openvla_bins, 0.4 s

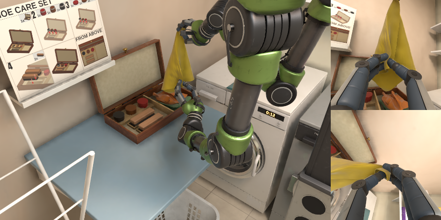R 65 -309 1223, -51 -30 80, -3 -93 -37, 0, tips 0 -3 143, 12 1 147, -12 1 146. L 65 -107 1324, -41 -85 33, 88 -28 38, 0, tips 0 9 146, 12 -3 148, -12 -4 147. Base. Camera 1815, -1 -81 -59

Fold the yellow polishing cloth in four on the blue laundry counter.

133 133 130 128 120 123 0 128 128 128 128 128 128 128 128 128 125 135 120 115 121 138 0 128 128 128 128 128 128 128 128 128 128 128 128
